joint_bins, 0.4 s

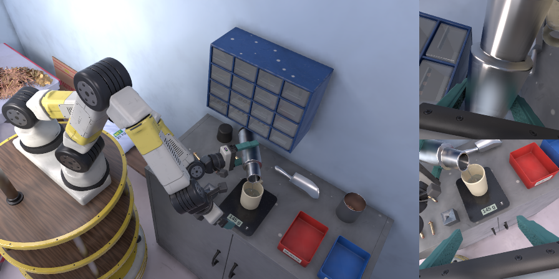R joints 70 13 -18 116 49 45 69, 239 -629 188, 49 -11 -87, -22 -98 0, 110. L joints -63 79 3 68 42 -60 61, 572 -561 147, 87 -49 -2, -4 -3 -100, 74. Camera -236 -893 1152, 55 38 -75, 61 -79 5

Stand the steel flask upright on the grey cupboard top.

128 128 128 128 128 128 128 255 133 130 137 127 127 132 146 148
